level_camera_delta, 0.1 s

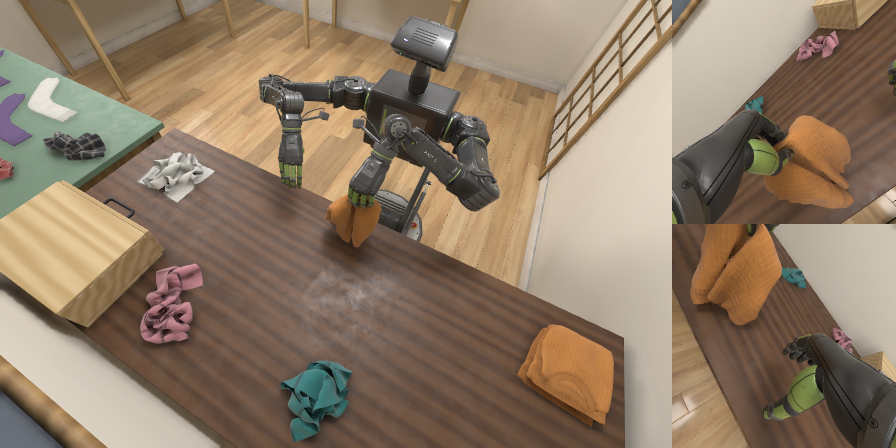R -91 746 706, 0 100 0, 2 0 -100, 86, tips 15 -3 125, 21 97 125, 4 97 125, -12 98 121, -28 97 106. L 97 671 543, -1 100 -1, 61 1 79, 0, tips 19 -44 122, 22 -60 127, 5 -54 125, -12 -48 122, -27 -50 110. Base. Camera 886, 4 83 56, 100 -5 0

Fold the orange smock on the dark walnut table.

R500500500500500500501t500500499i500500500m500500500r500500500l500501500 L513482495496499503500t502466479i497529486m500512494r500500500l500500500
